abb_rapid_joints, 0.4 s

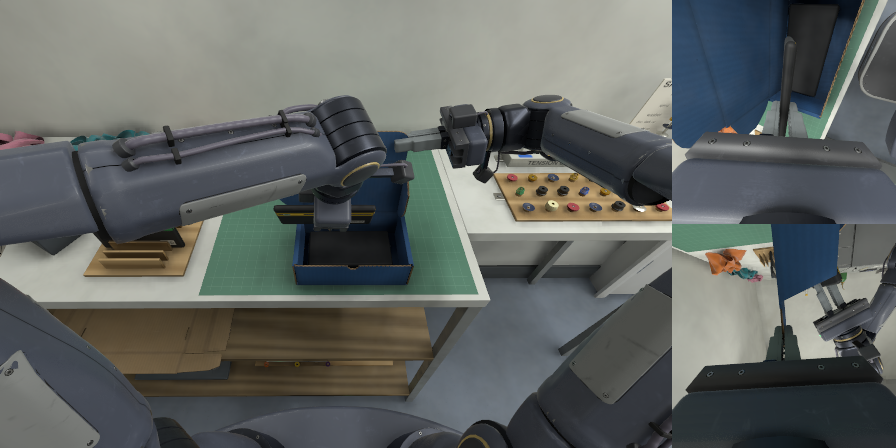R joints 16 27 11 80 55 85 74, 508 -112 1058, 0 99 -17, -100 0 0, 2. L joints -33 20 19 97 -45 73 -25, 422 15 988, 44 11 -89, -90 0 -44, 11. Torso joints 367. Base. Head 0 49. Camera 50 -1 1378, 66 0 -75, 0 -100 0
T_ROB_R: MoveAbsJ [15.5,27.0,11.4,80.2,55.1,84.9,73.8], vmax, fine, tool0;
T_ROB_R: g_MoveTo 1.9;
T_ROB_L: MoveAbsJ [-33.2,20.0,18.6,97.1,-45.4,73.4,-25.0], vmax, fine, tool0;
T_ROB_L: g_MoveTo 11.5;
Set_torso [367.4];
Set_base [0.0,0.0,0.0];
Set_head [-0.1,48.9];

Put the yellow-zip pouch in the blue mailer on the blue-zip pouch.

T_ROB_R: MoveAbsJ [15.4,26.9,11.3,80.1,54.7,84.9,74.0], vmax, fine, tool0;
T_ROB_R: g_MoveTo 0.4;
T_ROB_L: MoveAbsJ [-37.9,28.0,16.8,98.4,-54.6,67.1,-12.8], vmax, fine, tool0;
T_ROB_L: g_MoveTo 9.4;
Set_base [0.2,0.1,0.0];
